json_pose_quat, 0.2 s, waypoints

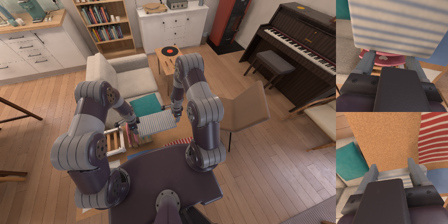R 392 -202 190, -1 -1 -100, -100 0 1, 72. L 393 98 184, -1 1 -100, -100 0 1, 72. Base. Camera 8 -23 944, 50 -16 -85, -30 -95 0
{"right": {"position": [0.392, -0.202, 0.190], "rotation": [0.007, 0.707, -0.707, -0.002], "gripper": 0.072}, "left": {"position": [0.393, 0.098, 0.184], "rotation": [0.000, 0.707, -0.707, -0.009], "gripper": 0.072}, "base": [0.000, 0.000, 0.000]}

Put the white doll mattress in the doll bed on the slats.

{"right": {"position": [0.392, -0.196, 0.190], "rotation": [-0.004, 0.707, -0.707, -0.008]}, "left": {"position": [0.395, 0.092, 0.184], "rotation": [0.001, 0.705, -0.709, -0.006], "gripper": 0.071}, "base": [0.000, 0.011, -0.002]}
